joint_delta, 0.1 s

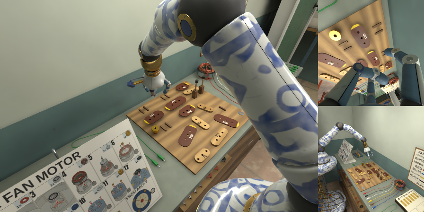R joints 3 44 -26 88 8 37 40, 586 -253 154, 14 -29 -95, 39 -86 32, 62, tips 0 28 102, 38 22 147, -38 22 147. Torso joints 584. Base. Camera 211 252 632, 43 -62 -65, -82 -58 0

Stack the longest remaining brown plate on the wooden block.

R479558428445518547643501t500500500i500500500m500500500 B500500500
